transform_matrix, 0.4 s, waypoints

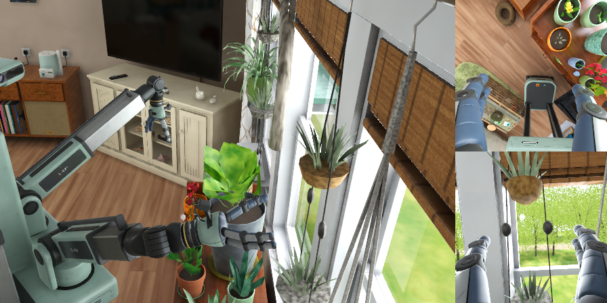R 245 -799 707, 67 -68 29, -71 -70 0, 126, tips 0 -75 146, 12 74 147, -12 74 147. L 682 169 406, 0 0 -100, 0 -100 0, 126, tips 0 75 145, 12 -74 147, -12 -74 147. Camera -333 -1221 1258, 64 60 -48, 70 -72 3
right matrix: -0.207 -0.715 0.668 0.245 0.208 -0.699 -0.684 -0.799 0.956 -0.003 0.294 0.707; gripper: 0.126; thumb: 0.000 -0.075 0.146; index: 0.012 0.074 0.147; middle: -0.012 0.074 0.147
left matrix: 1.000 0.000 0.001 0.682 0.000 -1.000 0.001 0.169 0.001 -0.001 -1.000 0.406; gripper: 0.126; thumb: 0.000 0.075 0.145; index: 0.012 -0.074 0.147; middle: -0.012 -0.074 0.147

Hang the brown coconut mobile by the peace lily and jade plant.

right matrix: -0.208 -0.715 0.668 0.244 0.209 -0.699 -0.684 -0.800 0.956 -0.002 0.294 0.749; index: 0.012 0.073 0.147
left matrix: 1.000 0.000 0.001 0.682 0.000 -1.000 0.001 0.169 0.001 -0.001 -1.000 0.448
